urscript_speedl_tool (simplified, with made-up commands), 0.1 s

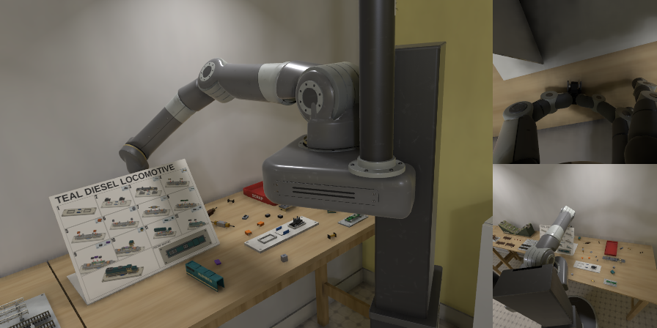R -393 573 1224, 0 100 0, -93 0 -38, 5, tips 0 -16 157, 30 107 170, 0 12 159, -30 109 169. Base. Camera 596, -3 29 96, 100 9 0

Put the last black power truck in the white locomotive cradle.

speedl(in_tool([-0.006, -0.047, -0.081, 0.08, 0.03, 0.00]), a=5)
rq_move(255)
set_thumb([0.000, 0.000, 0.000])
set_index([0.000, -0.027, 0.015])
set_middle([0.000, -0.010, 0.003])
set_ring([0.000, 0.000, 0.000])
set_base([0.000, 0.000, 0.00])
